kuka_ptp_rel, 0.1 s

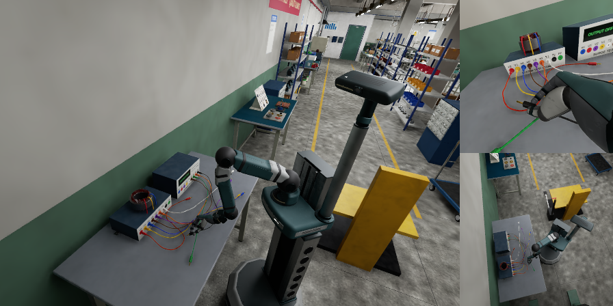R joints 18 63 132 -74 69, 511 -111 76, 72 35 -60, 39 -92 -7, 0, tips 14 36 124, 16 58 126, 7 45 63. Torso joints 747. Base. Camera 698 741 1108, -33 -79 -51, -94 34 8

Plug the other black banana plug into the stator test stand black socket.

PTP_REL {A1 0.03, A2 0.83, A3 -0.81, A4 -2.35, A5 5.12}
SET_thumb({thumb_x 0.8, thumb_y 2.3, thumb_z -0.8})
SET_index({index_x 0.9, index_y -2.0, index_z -1.1})
